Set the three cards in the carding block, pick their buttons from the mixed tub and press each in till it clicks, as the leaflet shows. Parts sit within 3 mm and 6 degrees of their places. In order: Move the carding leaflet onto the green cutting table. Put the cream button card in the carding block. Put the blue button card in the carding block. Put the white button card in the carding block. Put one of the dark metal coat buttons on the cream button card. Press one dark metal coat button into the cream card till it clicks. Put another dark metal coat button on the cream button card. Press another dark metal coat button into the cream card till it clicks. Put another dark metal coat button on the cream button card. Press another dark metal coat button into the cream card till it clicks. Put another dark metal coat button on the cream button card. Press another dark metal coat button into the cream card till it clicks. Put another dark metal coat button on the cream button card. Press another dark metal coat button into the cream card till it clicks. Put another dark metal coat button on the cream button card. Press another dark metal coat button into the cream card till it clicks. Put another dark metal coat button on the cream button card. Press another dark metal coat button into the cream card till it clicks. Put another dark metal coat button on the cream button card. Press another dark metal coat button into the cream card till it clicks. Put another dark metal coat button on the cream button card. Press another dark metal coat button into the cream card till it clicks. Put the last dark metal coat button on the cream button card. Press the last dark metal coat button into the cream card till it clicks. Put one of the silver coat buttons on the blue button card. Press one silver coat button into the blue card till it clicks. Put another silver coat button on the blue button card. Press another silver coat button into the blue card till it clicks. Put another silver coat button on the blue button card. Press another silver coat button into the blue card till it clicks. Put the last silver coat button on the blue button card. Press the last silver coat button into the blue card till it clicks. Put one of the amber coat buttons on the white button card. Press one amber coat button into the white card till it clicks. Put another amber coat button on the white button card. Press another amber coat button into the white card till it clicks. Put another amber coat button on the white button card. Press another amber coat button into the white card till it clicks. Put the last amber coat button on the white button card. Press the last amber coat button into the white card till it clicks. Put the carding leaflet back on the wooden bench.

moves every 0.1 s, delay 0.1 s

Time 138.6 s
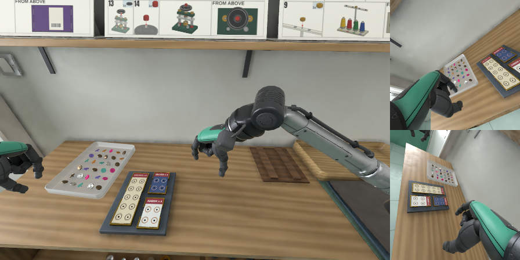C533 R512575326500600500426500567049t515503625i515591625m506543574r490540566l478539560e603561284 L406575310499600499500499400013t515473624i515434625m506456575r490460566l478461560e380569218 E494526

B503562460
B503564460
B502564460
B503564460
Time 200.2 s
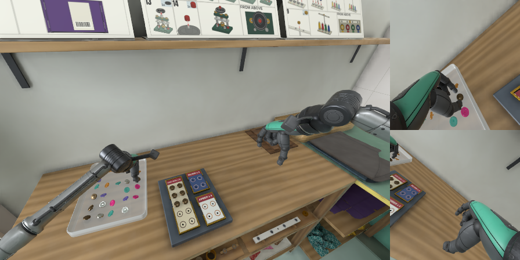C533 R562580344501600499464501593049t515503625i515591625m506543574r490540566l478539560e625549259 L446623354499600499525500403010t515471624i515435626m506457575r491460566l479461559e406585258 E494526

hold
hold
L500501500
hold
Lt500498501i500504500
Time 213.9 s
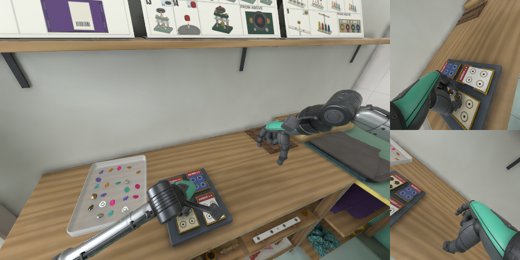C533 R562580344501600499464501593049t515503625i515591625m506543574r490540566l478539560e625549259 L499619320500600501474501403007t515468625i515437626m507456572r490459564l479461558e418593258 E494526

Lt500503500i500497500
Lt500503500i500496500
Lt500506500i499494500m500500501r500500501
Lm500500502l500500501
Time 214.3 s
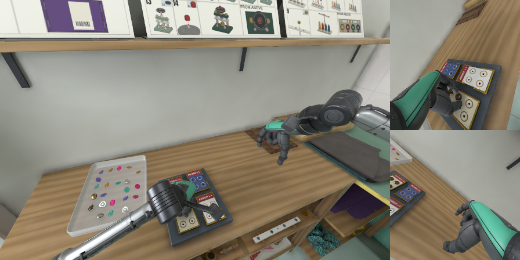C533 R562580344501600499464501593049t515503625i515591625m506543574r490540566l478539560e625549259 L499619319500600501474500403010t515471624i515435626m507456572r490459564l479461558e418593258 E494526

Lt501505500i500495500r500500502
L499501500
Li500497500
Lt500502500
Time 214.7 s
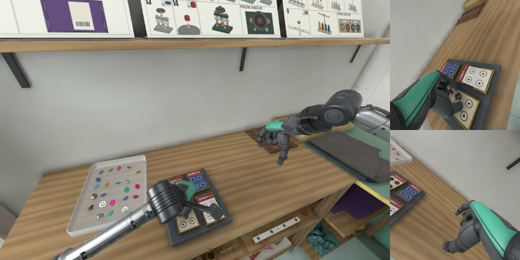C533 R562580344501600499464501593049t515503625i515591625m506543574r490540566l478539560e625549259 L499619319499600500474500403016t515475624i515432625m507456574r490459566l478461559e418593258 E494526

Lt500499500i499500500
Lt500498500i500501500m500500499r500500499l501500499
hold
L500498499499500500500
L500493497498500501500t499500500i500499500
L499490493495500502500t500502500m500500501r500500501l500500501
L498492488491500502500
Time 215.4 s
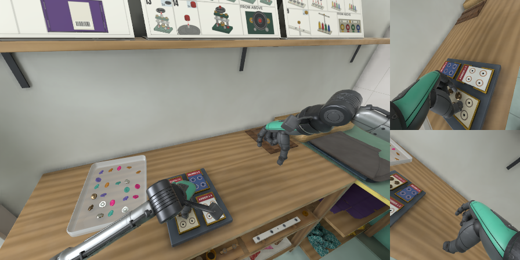C533 R562580344501600499464501593049t515503625i515591625m506543574r490540566l478539560e625549258 L499618319499600499474499403015t515474624i515432625m507456573r490459565l479461558e419593258 E494526

L498498488491500502500t500502500
L499503493
L500506498498500501500
L500507500
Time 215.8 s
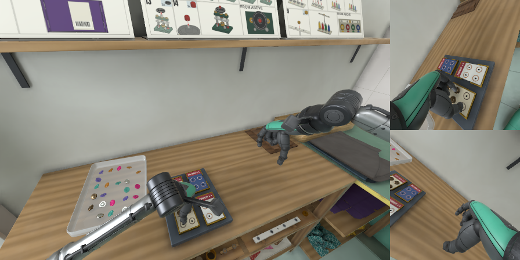C533 R562580344501600499464501593049t515503625i515591625m506543574r490540566l478539560e625549259 L498617314496599489474489404018t515476624i515431625m507456574r490459566l479461559e420593260 E494526

L500508499
Li500498501
hold
hold
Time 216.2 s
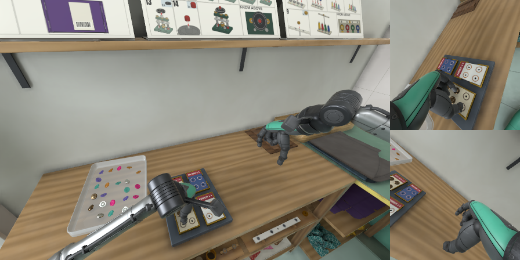C533 R562580344501600500464501593049t515503625i515591625m506543574r490540566l478539560e625549259 L498618315497599490474489404017t515476624i515432624m507456574r490459566l479461559e420593260 E494526

L499501499t500496500i500501501
L497494500t500498500i500499501r500500499
L484489502500498500500i500501500m500500499l500500499
L468487504502495500500t500498500i500502500
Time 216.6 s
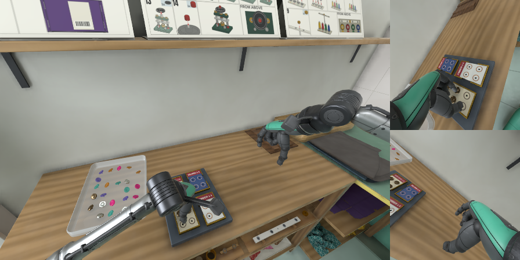C533 R562580344501600499464501593049t515503625i515591625m506543574r490540566l478539560e625549258 L497616315496599489474488404015t515474624i515432626m507456574r490459566l479461559e420593260 E494526

L450491505503493500500m500500498r500500499
L439496506504492499500t500499500m499500501r500500501l500500501
L434499506505491499500e452483466
L434500506505490500500e454478464
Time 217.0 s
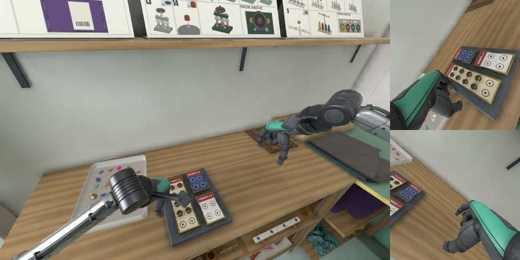C533 R562580344501600499464501593049t515503625i515591625m506543574r490540566l478539560e625549258 L476613317498600494484493401013t515473624i515433626m506456573r490460565l478461559e407590253 E494526

L434501507504490500500m500500501
L434502507504491500500
L435505507503491500500
L435507507501491500500
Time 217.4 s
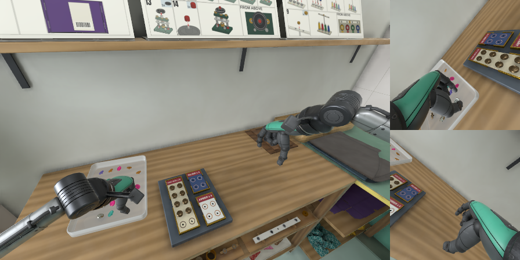C533 R562580344501600499464501593049t515503625i515591625m506543574r490540566l478539560e625549259 L449614320499600499498499400013t515473624i515433626m506457574r490459566l478461560e390580238 E494526

L435509507500491500500
L437509507500491500500
L448508506500493500500
L463505504500495500500
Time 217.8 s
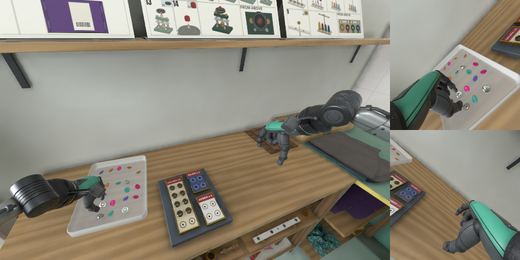C533 R562580344501600499464501593049t515503625i515591625m506543574r490540566l478539560e625549259 L423618323500600499511499401013t515473624i515433626m506457574r490459566l478461560e381568227 E494526

L480502502500497501500
hold
hold
hold
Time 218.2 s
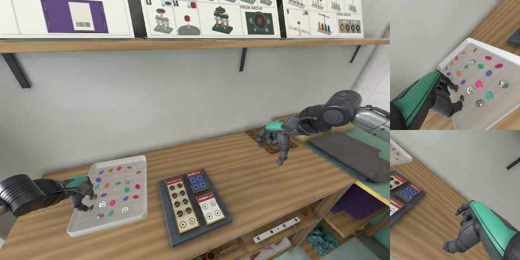C533 R562580344501600499464501593049t515503625i515591625m506543574r490540566l478539560e625549259 L416619324499600499514499401013t515473624i515433626m506457574r490459566l478461560e379564224 E494526

hold
hold
L500505500500501500500
L500510500500502499500
L500513500500502499500e500500500
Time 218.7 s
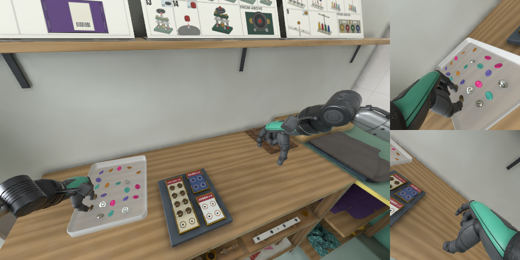C533 R562580344501600499464501593049t515503625i515591625m506543574r490540566l478539560e625549259 L416620324499600499513499401013t515473624i515433626m506457574r490459566l478461560e379564224 E494526

L500512500
L500511500
L500509499
L499505500
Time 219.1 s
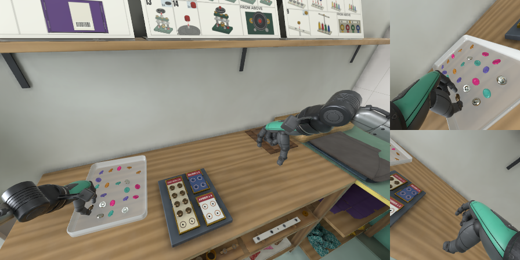C533 R562580344501600499464501593049t515503625i515591625m506543574r490540566l478539560e625549259 L416625324500600499512499401013t515473624i515433626m506457574r490459566l478461560e379565224 E494526

L500502500
hold
hold
Lt500496500i500505500
hold
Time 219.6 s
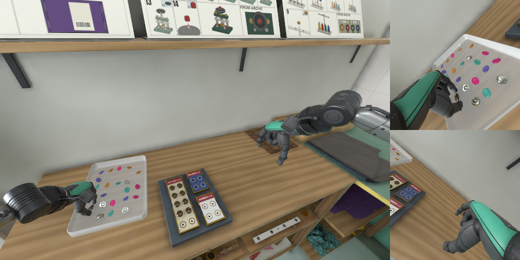C533 R562580344501600499464501593049t515503625i515591625m506543574r490540566l478539560e625549259 L416626324500600500512500401013t515473624i515434626m506457574r490459566l478461560e380565224 E494526

Lt499496500i500505500
Lt499499500i500503499l501500500
Lt500499500i501503499m500500499r500500499l501500499
Lm500500498
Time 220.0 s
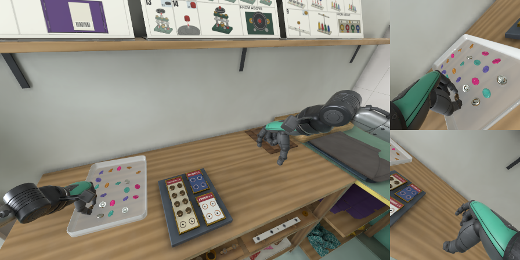C533 R562580344501600499464501593049t515503625i515591625m506543574r490540566l478539560e625549259 L416626324500600500512500401008t515470624i515438626m506456574r490459566l479461560e379565224 E494526

Li500502500r500500498
Ll500500499
hold
Lt500498499
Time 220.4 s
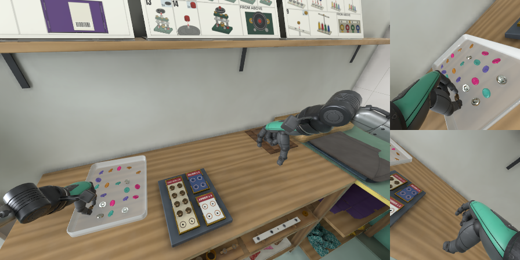C533 R562580344501600499464501593049t515503625i515591625m506543574r490540566l478539560e625549259 L416626324500600500512500401007t515470624i515438626m506456572r490460564l479461558e379565224 E494526

hold
L499498499
L499493499
L502485500m500500499
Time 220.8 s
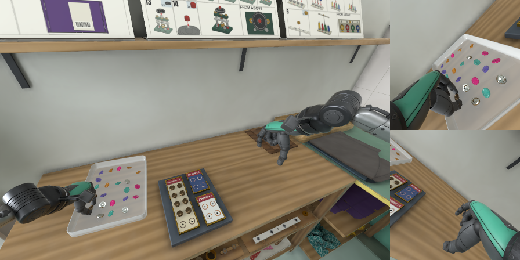C533 R562580344501600499464501593049t515503625i515591625m506543574r490540566l478539560e625549259 L416626324500600499512499401007t515469624i515438626m506456572r490460564l479461558e379565224 E494526

L507478499500501500500
L520477496500504500500
L538482493500506500500
L553488490500508500500
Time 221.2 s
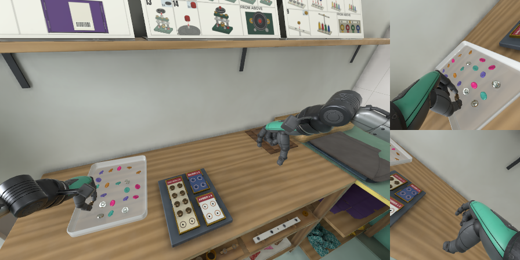C533 R562580344501600499464501593049t515503625i515591625m506543574r490540566l478539560e625549259 L421618323500600499508499400007t515469624i515438626m506456572r490460564l479461558e379563225 E494526

L561492489500509500500
L564494488499510500500
L566495488499510500500
L566496488500509500500
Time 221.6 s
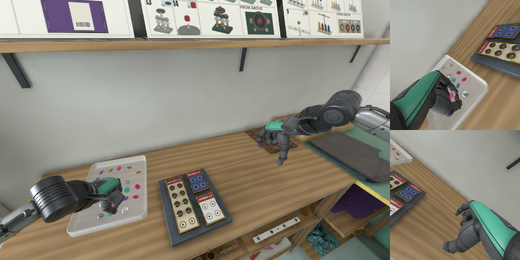C533 R562580344501600499464501593049t515503625i515591625m506543574r490540566l478539560e625549259 L446614318500600499496499400007t515469624i515438626m506456572r490460564l479461558e384574231 E494526

L565499488500509500500
L565502487500509500500
L565504487500509500500
L562505488500508499500e539520526
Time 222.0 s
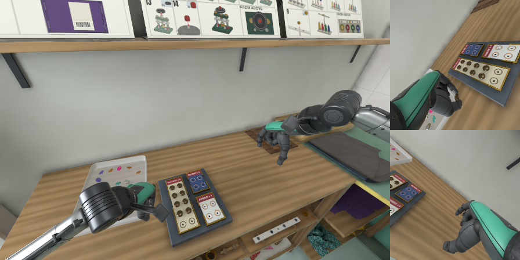C533 R562580344501600499464501593049t515503625i515591625m506543574r490540566l478539560e625549259 L473614313499600500483500401007t515469624i515438626m506456572r490460564l479461558e398587242 E494526

L555506490500507499500
L542508492500505500500
L525511495
L511511497
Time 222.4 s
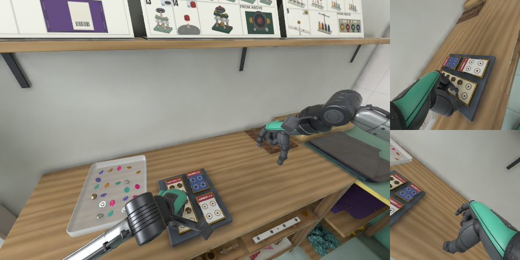C533 R562580344501600499464501593049t515503625i515591625m506543574r490540566l478539560e625549258 L494616309499600500474500403007t515469624i515438626m506456572r490460564l479461558e412594251 E494526

L503509498
hold
L500502500
hold
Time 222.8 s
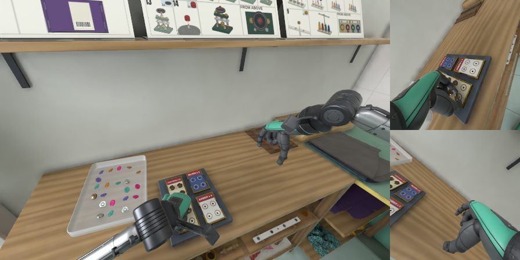C533 R562580344501600499464501593049t515503625i515591625m506543574r490540566l478539560e625549259 L495619309499600500474500403007t515469624i515438626m506456572r490460564l479461558e414596251 E494526

hold
Lt500499500
Li500501500
Lt500501500i500499500
Lt500502500i500498500
Lt500503500i500497500
Lt500504500i499496500
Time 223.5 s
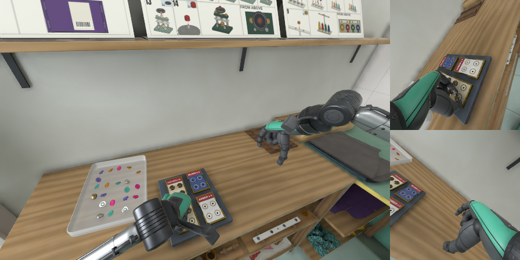C533 R562580344501600499464501593049t515503625i515591625m506543574r490540566l478539560e625549259 L495619309499600500474500403008t515470624i515438626m506456572r490460564l479461558e414596251 E494526

Lt500505500i499495500
Lt500506500i499494500
L499501499t500506501
Lt500506501i499495501
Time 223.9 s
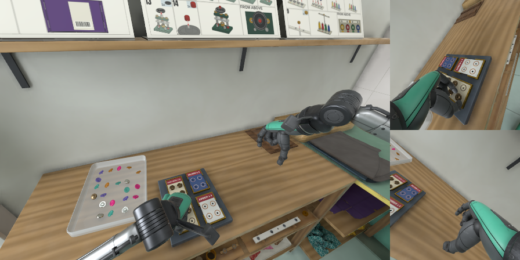C533 R562580344501600499464501593049t515503625i515591625m506543574r490540566l478539560e625549259 L495619309499600500474500403011t515472623i515435625m506456572r490460564l479461558e414595251 E494526

Lt501507502
L500501499
Lt501507501
Lt501508501
Lt501508501i500499500
L500500498t501511501i500496500m500500501
L499496496498500500500t501512502m500500502r500500501l500500501
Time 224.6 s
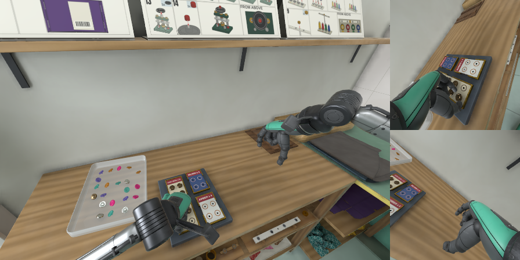C533 R562580344501600499464501593049t515503625i515591625m506543574r490540566l478539560e625549258 L495619309499600500474500403014t514473624i515432626m506456572r490460564l479461558e414595251 E494526

L499492493496501501500t502513502
L497491489493501502500t500501500i500501499r500500502
L497495485490500503500t500493499m500500501l500500501
L498501489492500502500i500502500
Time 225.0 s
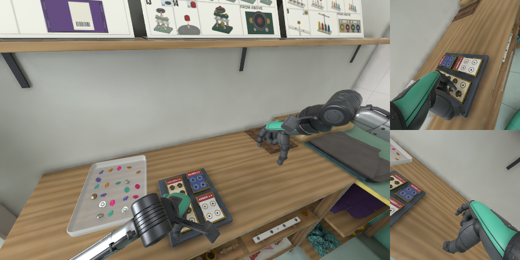C533 R562580344501600499464501593049t515503625i515591625m506543574r490540566l478539560e625549259 L494616306498600493474493404026t516483625i515429625m506456573r490460566l478461559e415595252 E494526

L499505496
L499507500t500497500
L499509500
hold
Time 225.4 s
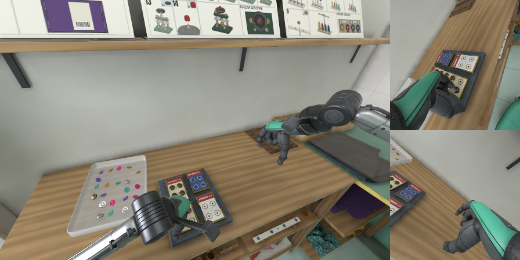C533 R562580344501600499464501593049t515503625i515591625m506543574r490540566l478539560e625549259 L494617304497599489474489404018t516477624i515431625m506457574r490460566l478461560e415595252 E494526

hold
Li500498501
Li500497501
L499507498t499497500i500500501
L499502498t500498499i500500501r500500499
L497496499498501501500t500498500i500501500m500500499l501500499
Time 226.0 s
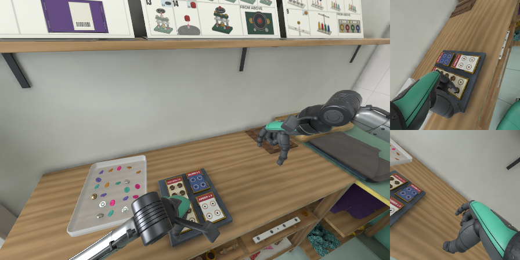C533 R562580344501600499464501593049t515503625i515591625m506543574r490540566l478539560e625549259 L494617304497599490474489404015t515475624i515432625m506457574r490460566l478461560e415596252 E494526

L488491504499506500500t500498500i500503500r500500498
L475487510501512499500i500503499m500500498
L459490515502520498500l500500499
L448495519503525498500i499500500m500500502r500500502l500500501e447467478
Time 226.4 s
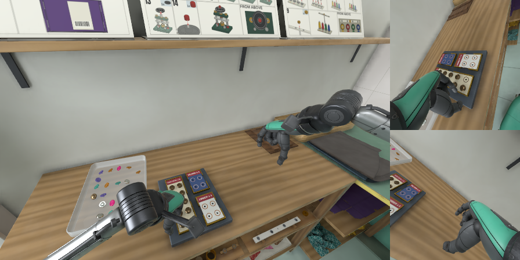C533 R562580344501600499464501593049t515503625i515591625m506543574r490540566l478539560e624549258 L487614306496599490463489408012t515473624i515434625m506457572r490460564l479461559e410593251 E494526

L441499521504528497500i500499500m500500502r500500502e448462474
L440499522504529496500
L440500522504529496500
L441500523503529497500
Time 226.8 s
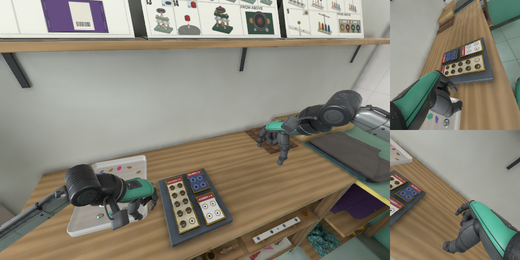C533 R562580344501600499464501593049t515503625i515591625m506543574r490540566l478539560e625549259 L464614315497600496430495429012t515472624i515433625m506457574r490460566l479461560e391579242 E494526

L441503523502531498500
L442504522501533498500
L443506522501535499500
L445507521501536499500
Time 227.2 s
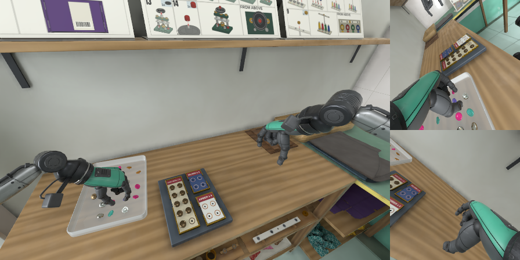C533 R562580344501600500464501593049t515503625i515591625m506543574r490540566l478539560e625549259 L440615324499600499406499466012t515472624i515433625m506457574r490460566l479461560e386572241 E494526

L446508521500537500500
L448508520500536500500
L458507516500529501500
L470505511500521501500
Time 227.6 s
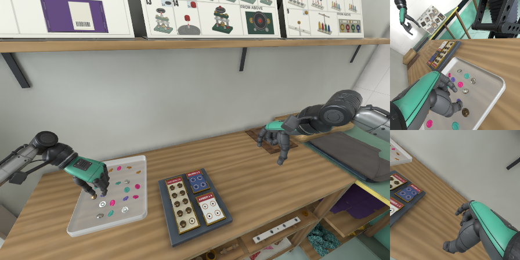C533 R562580344501600499464501593049t515503625i515591625m506543574r490540566l478539560e625549258 L418618333501600500401501515012t515472624i515433625m506457574r490460566l479461560e393571256 E494526

L485502506500512502500
L495500502
hold
hold
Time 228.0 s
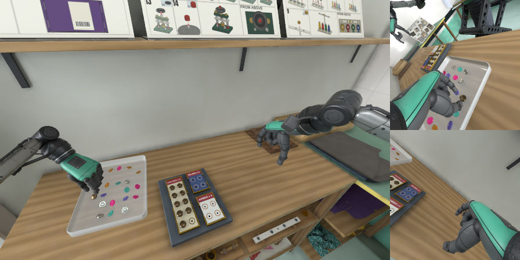C533 R562580344501600499464501593049t515503625i515591625m506543574r490540566l478539560e625549258 L412619335500600500404500529012t515472624i515433625m506457574r490460566l479461560e397568264 E494526

L499506498500501501500
L499512497500502501500
L499515497
L500513499500499500500
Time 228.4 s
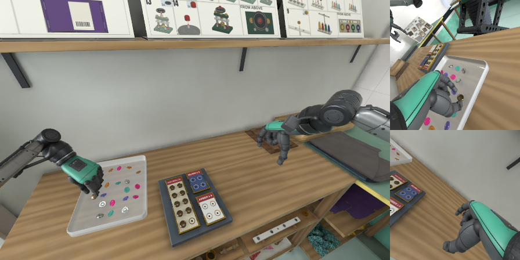C533 R562580344501600499464501593049t515503625i515591625m506543574r490540566l478539560e625549259 L412622334499600500405499530012t515472624i515433625m506457574r490460566l479461560e397569264 E494526

L501510502500492500500
L501506503500487500500
L500502502500489500500
hold
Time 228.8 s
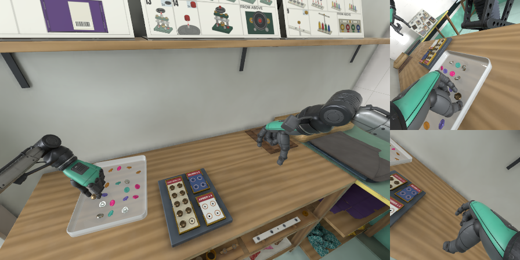C533 R562580344501600499464501593049t515503625i515591625m506543574r490540566l478539560e625549258 L412626335499600499402499519012t515472624i515433625m506457574r490460566l479461560e397571262 E494526

L500500500
hold
hold
Lt500501500
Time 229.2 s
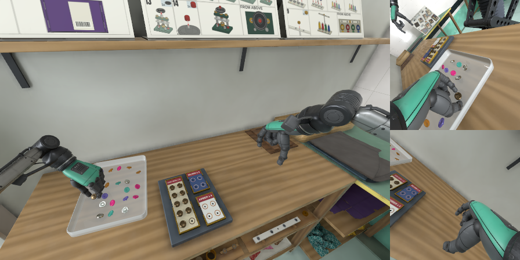C533 R562580344501600499464501593049t515503625i515591625m506543574r490540566l478539560e625549258 L412626335499600500401499517012t515472624i515434625m506457574r490460566l479461560e397571261 E494526

hold
Li499500501
Lt500498500
Lt500495500i500504500
